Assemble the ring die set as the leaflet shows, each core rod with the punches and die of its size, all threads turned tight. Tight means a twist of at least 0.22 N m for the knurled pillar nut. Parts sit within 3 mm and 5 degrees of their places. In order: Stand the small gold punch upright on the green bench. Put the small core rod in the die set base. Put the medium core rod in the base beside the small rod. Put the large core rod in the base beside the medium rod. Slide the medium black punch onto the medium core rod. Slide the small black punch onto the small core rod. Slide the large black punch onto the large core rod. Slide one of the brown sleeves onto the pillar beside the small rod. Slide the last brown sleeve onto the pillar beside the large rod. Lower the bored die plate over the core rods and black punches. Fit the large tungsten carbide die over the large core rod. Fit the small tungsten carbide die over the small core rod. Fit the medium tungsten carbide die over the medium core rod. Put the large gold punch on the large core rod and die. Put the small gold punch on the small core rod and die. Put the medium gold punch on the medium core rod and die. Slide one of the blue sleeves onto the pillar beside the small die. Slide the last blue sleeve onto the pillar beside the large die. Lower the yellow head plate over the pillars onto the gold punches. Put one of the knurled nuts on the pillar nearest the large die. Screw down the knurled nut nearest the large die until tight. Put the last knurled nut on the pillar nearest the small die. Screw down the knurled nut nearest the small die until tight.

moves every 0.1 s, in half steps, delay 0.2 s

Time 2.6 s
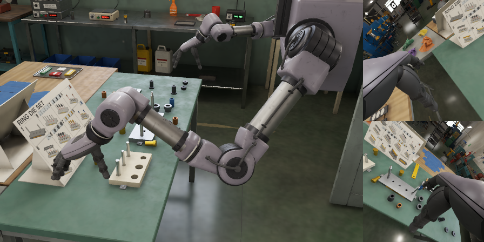C528 R504635644501600500401501515096t515488623i526605624m505606625r484606622l460602603e608593658 L436635439500600500599500485096t515512623i526395624m505394625r484394622l460398603e532625437

hold
R500494500e500494500 L500494500
R500482500e500482500 L500482500e500482500
R500464500e500460503 L500464500e500466500
R500452500e500434508 L500450500e497456500
R500448500e500418514 L500446500e496454499
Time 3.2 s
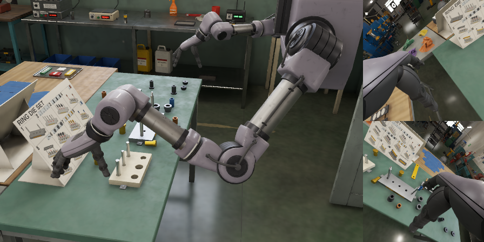C528 R503633644501600500401501515096t515488623i526605624m505606625r484606622l460602603e608591658 L436633439500600500599500485096t515512623i526395624m505394625r484394622l460398603e531623437

R500452500e498430510 L500452500e497456500
R500458500e500450503 L500460500e500458500
R500460500e500466497 L500462500e501458501
R500470500e502498484 L500470500e504462501
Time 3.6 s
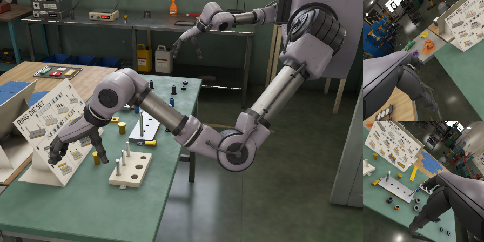C528 R503622644501600500401501515096t515488623i526605624m505606625r484606622l460602603e608577660 L436622439500600500599500485096t515512623i526395624m505394625r484394622l460398603e531614436

R500484500e502516484 Le504476501
hold
hold
hold
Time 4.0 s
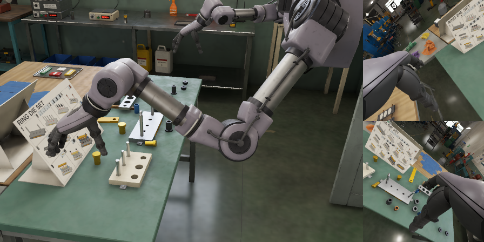C528 R503617644500600499401501515096t515488623i526605624m505606625r484606622l460602603e608575658 L436617439500600500599500485096t515512623i526395624m505394625r484394622l460398603e532606437

R500500500
hold
Lm500507500r500502500
Lm500533494r502520501l502508504
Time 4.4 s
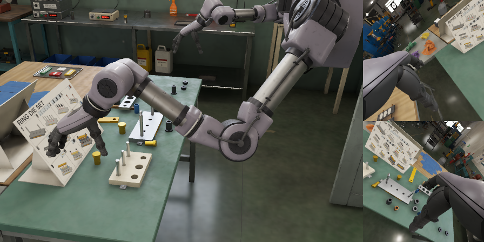C528 R504617644500600500401501515096t515488623i526605624m505606625r484606622l460602603e608575658 L436617439500600500599500485096t515512623i526395624m505394625r484394622l460398603e532607437

Lm500555473r504552487l508536505
Li500501500m500550457r505562457l512560485
Lm500527461r503541447l510553457
Lr500513461l505526455
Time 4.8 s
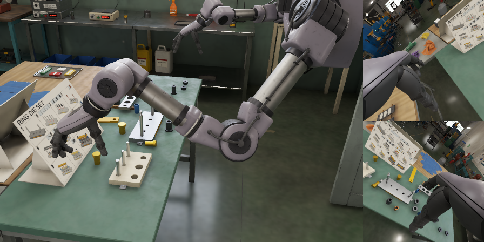C528 R504617644501600500401501515096t515488623i526605624m505606625r484606622l460602603e608575658 L436617439500600500599500485085t515512623i526395624m505429617r486419621l463411609e532607437

Lm500502493
Lm500501495r500500495l500499491
Ll500499496 B500499499
Lm500500497 B502494492
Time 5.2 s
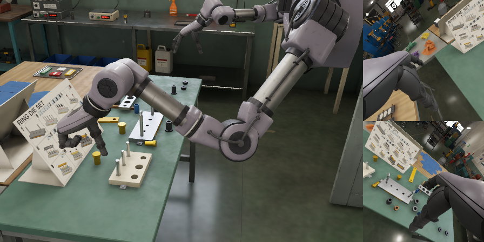C528 R504617644501600500401501515096t515488623i526605624m505606625r484606622l460602603e608575658 L436617439500600500599500485071t515512623i526396624m505456578r489460568l473463563e532607437

B506485480
B510473464
B513462451
B515453439
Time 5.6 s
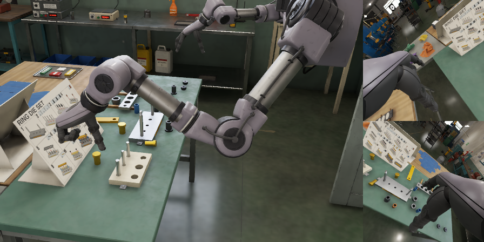C528 R507618651500600499402501519096t515488623i526605624m505606625r484606622l460602603e611575661 L432617449500600500598500481071t515512623i526396624m505456575r489460566l473462560e529607441

B517447431
B518443425
B518442424
B517443424
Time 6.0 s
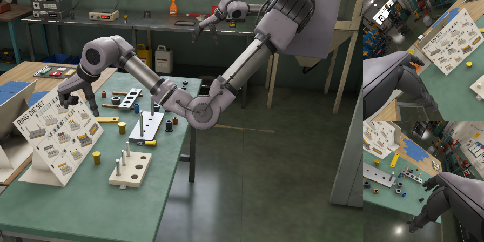C528 R529617686500600499407500536096t515488623i526605624m505606625r484606622l460602603e631575675 L419617501500600500593500464071t515512623i526396624m505456575r489460566l473462560e514607473

B516447431
B515453438
B513462450
B509474464
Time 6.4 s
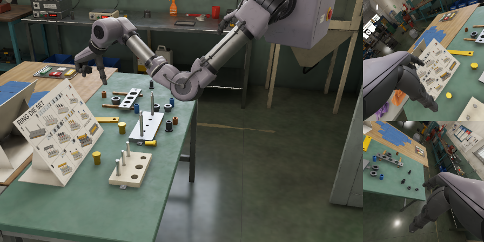C528 R562617721500600499416500555096t515488623i526605624m505606625r484606622l460602603e661575689 L416617563500600500584500445071t515512623i526396624m505456575r489460566l473462560e502607516

B505485479
L499498496
hold
hold
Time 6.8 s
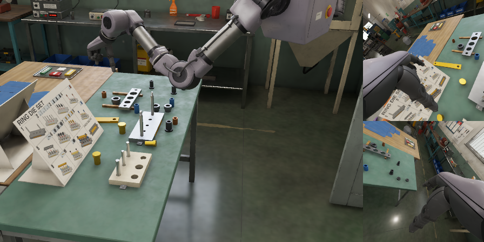C528 R579617734500600499422500562096t515488623i526605624m505606625r484606622l460602603e677575694 L419618590500600500578500438071t515512623i526396624m505456575r489460566l473462560e500607540

hold
hold
hold
hold
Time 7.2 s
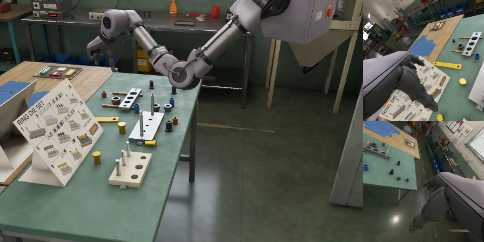C528 R579617734500600499422501562096t515488623i526605624m505606625r484606622l460602603e677575694 L419617590500600500578500438071t515512623i526396624m505456575r489460566l473462560e500607540

L527510499500506500500t500497501i499507501
L555524500500512500500t500494501i499510501
L574546499500522500500t500491501i499512501
L578562500500530500500t500490500i499511500
L575570500501534499500t500490500i499511500
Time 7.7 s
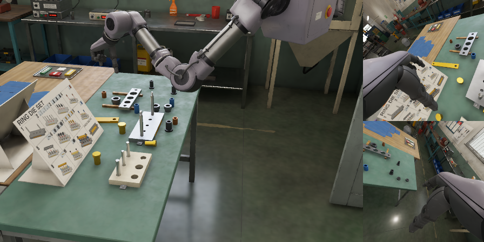C528 R579617734500600499422501562096t515488623i526605624m505606625r484606622l460602603e677575694 L424619590500600500576500435065t515509624i525402625m505456575r489460566l473462560e504609537

L574576499501536499500t500490500i499510500
L568580498501534499500t500489500i499510500
L565582498499534499500t500489500i500505500
L564586500500534497500t500489500i500505500
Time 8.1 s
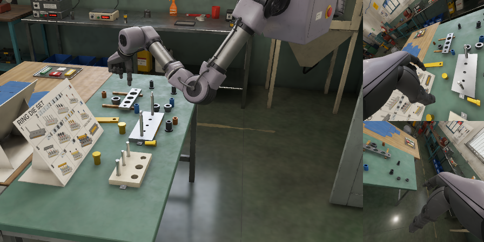C528 R579617734500600499422501562096t515488623i526605624m505606625r484606622l460602603e677575694 L440633590499600500559500419045t515497624i524416626m505456575r489460566l473462560e515615526

L558588500501536499500t500497500i500505499m500500499
L552592500501536499500t501488499i499516497m500500497r500500498l500500498
L550592500500534500500t500502500i500501500m500501500r500499500l500501500
L545596501500534500500t499500500m500500501r500500501
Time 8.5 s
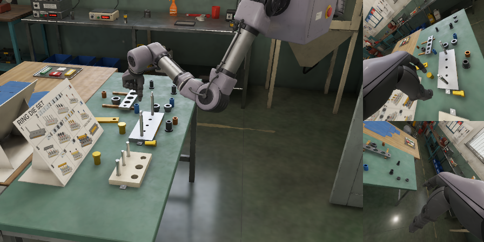C528 R579617734500600499422501562096t515488623i526605624m505606625r484606622l460602603e677575694 L453651590500600500537500407029t515485624i523424625m505456574r489460566l473462560e525619521

L541598499500534500500t499503500r500500501l500500501
L533598499500534500500
L527598499500534500500t500499500i500499500
L520594500500532500500
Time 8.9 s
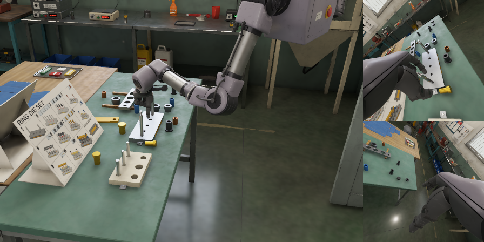C528 R579617734500600499422501562096t515488623i526605624m505606625r484606622l460602603e677575694 L463671590500600500513500401027t515483624i523426625m505457574r489460566l473463560e532622523

L514582500500528500500
L508570500500518500500
L503554500500510500500
L500530500
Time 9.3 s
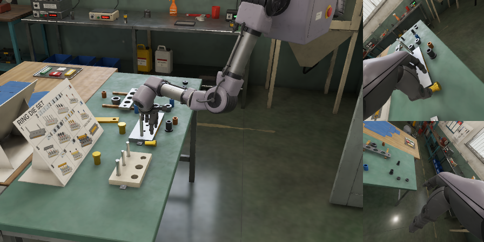C528 R579617734500600499422501562096t515488623i526605624m505606625r484606622l460602603e677575694 L467690590500600500490500400027t515483624i523425625m505456574r489460566l473463560e532624530

L500510500
hold
hold
hold
